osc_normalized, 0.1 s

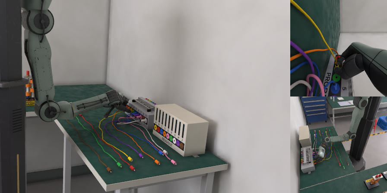R 662 -79 50, 77 -26 -58, 44 87 20, 0, tips 19 45 147, 23 70 150, 8 54 76, -14 52 67. Base. Camera -918 -1264 663, 80 54 -26, 58 -81 8

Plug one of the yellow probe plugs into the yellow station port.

[0.008, -0.006, 0.000, 0.000, 0.000, 0.000, 1.00, 0.000, 0.000, 0.000, 0.000, 0.000, 0.000, 0.000, 0.000, 0.000, 0.000, 0.000, 0.000, 0.000, 0.000, 0.000]
